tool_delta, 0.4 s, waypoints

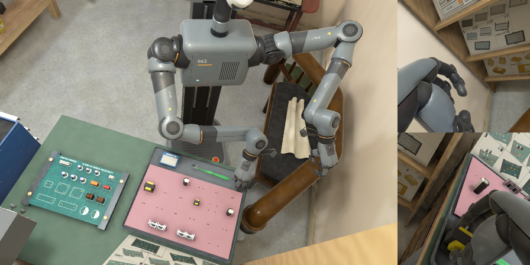R 290 1131 403, 1 100 0, -41 1 -91, 29, tips 16 22 124, 25 67 125, 6 68 124, -13 40 63. L 562 981 415, 0 100 -1, -36 1 93, 11, tips 17 -28 107, 26 -65 109, 6 -44 75, -13 -40 66. Base. Camera 1164, 7 87 49, 100 -8 0

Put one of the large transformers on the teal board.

R500500490500500500485t502517496i499490497m500493498r500500496 L500500500500500500501t500500500i500500500m500500500r500500500 B500500500
